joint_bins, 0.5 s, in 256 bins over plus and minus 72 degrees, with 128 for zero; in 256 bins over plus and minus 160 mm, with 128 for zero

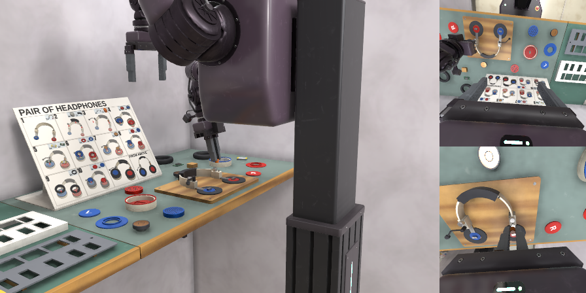R joints 110 54 -132 114 -70 13 -34, 359 -270 79, -24 0 -97, 0 -100 0, 12. L joints 147 -3 -123 92 -50 56 -172, 438 -58 342, 0 0 -100, 0 100 0, 110. Torso joints 785. Base. Camera -394 803 375, 55 -81 -20, -83 -56 -1

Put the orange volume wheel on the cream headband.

124 129 127 129 131 124 128 0 128 128 128 128 128 128 128 255 128 128 128 128
